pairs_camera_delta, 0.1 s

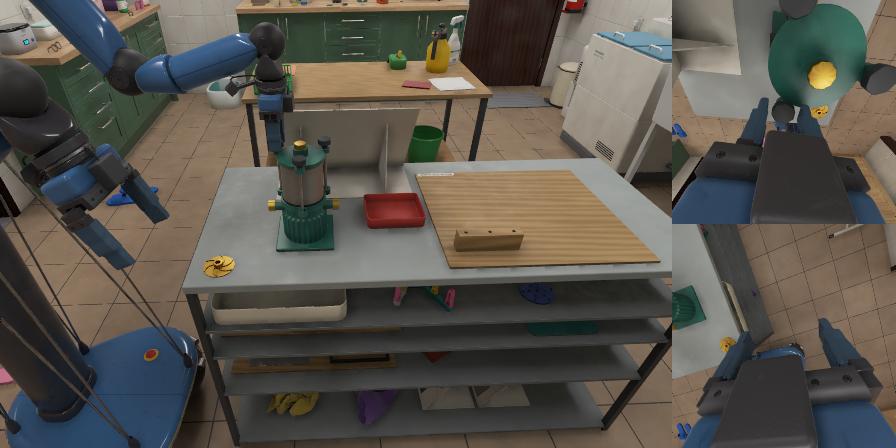R -278 16 580, 44 75 49, -11 59 -80, 94. L -141 -198 983, 1 81 59, -5 59 -80, 43. Base. Camera 682, -1 -80 -59

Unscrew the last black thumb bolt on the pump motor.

R: position x=+0 y=+0 z=+0 | L: position x=-1 y=+0 z=+1 grip=-37 | base forward=+0 left=+0 turn_left=+0.0
